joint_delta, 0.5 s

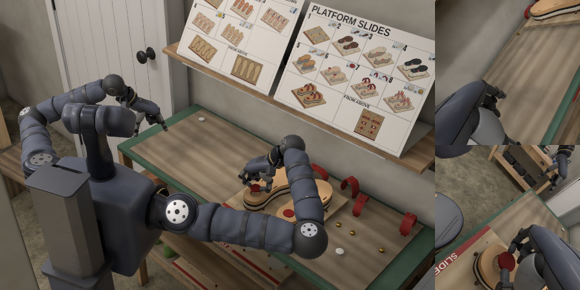R joints 130 88 -117 116 126 -78 -55, 376 -321 884, 1 0 -100, 13 99 1, 17, tips 17 25 107, 18 68 108, 6 45 64, -10 41 58, -21 41 52. L joints 84 47 -63 114 86 -77 16, 492 110 921, 0 0 -100, -64 77 0, 63, tips 15 6 124, 15 -100 125, 6 -43 74, -10 -41 66, -22 -39 60. Torso joints 510. Base. Camera -837 -717 1991, 74 32 -59, 39 -92 -1

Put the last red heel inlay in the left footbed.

R490498496499496507493485t500502498i501495498m500500500r500500500l500500500 L500500500500500500500501t500500500i500500500m500500499r500500500l501500500 B500500500
